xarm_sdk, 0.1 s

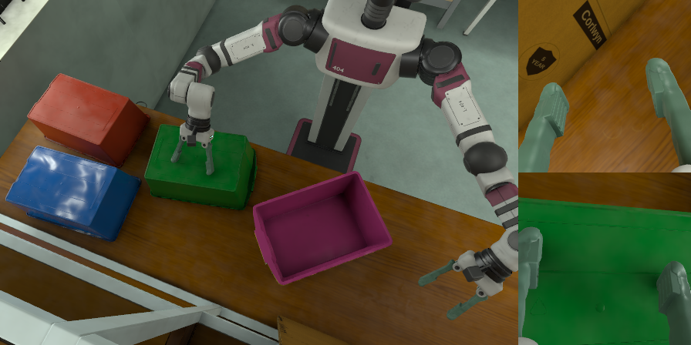R 547 -362 1054, 66 0 -75, 1 -100 0, 100. L 676 342 1146, 63 -38 -68, -56 -83 -5, 70. Camera 819 -23 1953, -33 -15 -93, -36 93 -2
right.set_servo_cartesian([546.5, -361.6, 1054.2, -179.9, -41.5, 0.2])
right.set_gripper_position(850)
left.set_servo_cartesian([675.6, 342.1, 1145.9, -175.4, -47.1, -37.3])
left.set_gripper_position(593)

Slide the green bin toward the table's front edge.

right.set_servo_cartesian([503.3, -371.3, 1048.7, -179.7, -36.8, -0.4])
left.set_servo_cartesian([676.5, 340.8, 1145.9, -175.2, -47.1, -37.3])
